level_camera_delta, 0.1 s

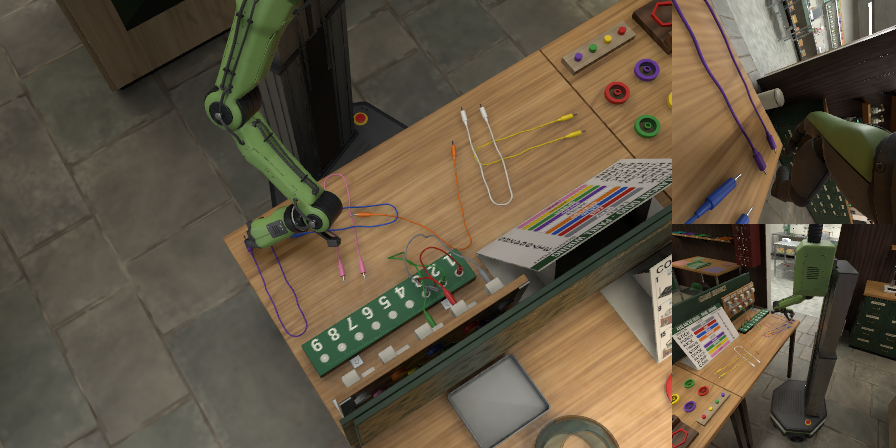R -261 1649 630, -34 81 48, -84 -4 -54, 9, tips 18 30 107, 18 64 108, 6 44 74, -10 40 66. Base. Camera 2512, -5 93 36, 100 6 0

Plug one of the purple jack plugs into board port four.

R500506500506503504500t500499500i500500500m500500500r500500500 B500500500
